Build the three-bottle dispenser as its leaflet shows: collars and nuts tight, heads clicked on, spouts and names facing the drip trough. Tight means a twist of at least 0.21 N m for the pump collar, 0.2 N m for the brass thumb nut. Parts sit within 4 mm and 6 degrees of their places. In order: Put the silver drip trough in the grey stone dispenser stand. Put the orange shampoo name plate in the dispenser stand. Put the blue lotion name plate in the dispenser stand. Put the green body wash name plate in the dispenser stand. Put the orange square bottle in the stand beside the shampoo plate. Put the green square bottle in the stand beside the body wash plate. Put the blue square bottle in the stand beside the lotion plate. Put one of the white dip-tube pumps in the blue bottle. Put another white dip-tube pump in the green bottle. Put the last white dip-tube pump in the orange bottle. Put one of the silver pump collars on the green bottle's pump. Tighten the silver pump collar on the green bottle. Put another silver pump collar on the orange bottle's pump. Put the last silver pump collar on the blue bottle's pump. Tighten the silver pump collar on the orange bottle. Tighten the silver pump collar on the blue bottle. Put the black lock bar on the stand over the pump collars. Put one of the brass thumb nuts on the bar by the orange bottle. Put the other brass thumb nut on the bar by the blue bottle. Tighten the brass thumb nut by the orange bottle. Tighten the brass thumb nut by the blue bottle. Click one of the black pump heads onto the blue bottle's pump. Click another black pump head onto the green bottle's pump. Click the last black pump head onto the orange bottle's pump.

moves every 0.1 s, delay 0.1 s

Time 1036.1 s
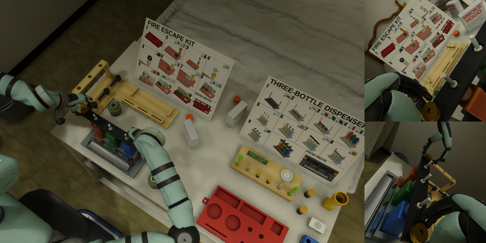C563 R462751356501600500428501570032t513517604i520562605m506562605e500724275 L408751391500600499443499418033t513483604i520438605m505438605e327682388

R499498499500452500500 L500498499501451501500
R498498499499460500500 L499497499501459501500
R498498499499470500500 L499498499501469500500
R498498499500483499500 L499498499501483500500
hold
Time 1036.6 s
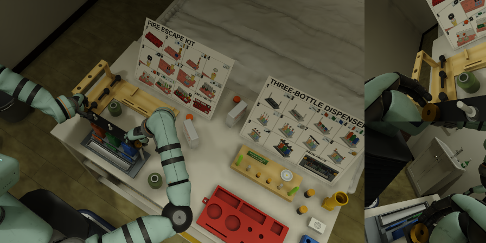C563 R462750356500600500400500503032t513517604i520562605m506561605e496724288 L408751391500600500513499401033t513483604i520438605m505438605e346673381

hold
hold
R499499500t500503500i500497500m500498500 Lt500497500i500502500m500503500
Rt500505500i500495500m500495500 Lt500495500i500504500m500505500
Ri500495500 Lt500495500i500504500m500505500
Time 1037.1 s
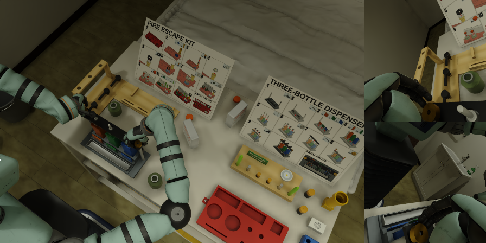C563 R462751356501600500400501502030t513518604i520560605m506560605e495724289 L408751391500600500514500401031t513482605i520439605m505439605e346672380

Rt500504500i500494500m500495500 Lt500495500i500504500m500505500
Rt500504500i500494500m500495500 Lt500501500i500504500m500505500
R499498499500502500500t500499500i500494500m500495500 L499498500500502500500t500501500i500504500m500505500
R499498499500512500500t500504499i500498499m500499499 L499499500500511500500i500504500m500500499
R500499499500524500500t501510497i499496498m500497498 L499499499500523500500i500504500m500499499
